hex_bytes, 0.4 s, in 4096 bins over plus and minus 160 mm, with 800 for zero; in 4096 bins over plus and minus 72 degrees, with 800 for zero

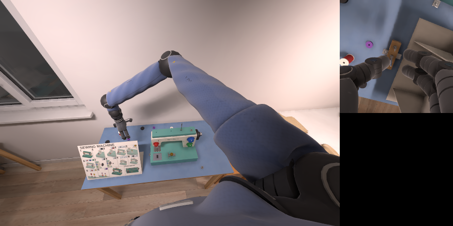R -358 788 530, 2 100 -1, 37 -2 -93, 21, tips 0 -22 176, 15 21 178, -15 21 178. Base. Head -20 45. Camera 1745, 0 71 70, 100 0 0

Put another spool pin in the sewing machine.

5517B6B4180380478EDD2800800800800800800800800800800800800800800
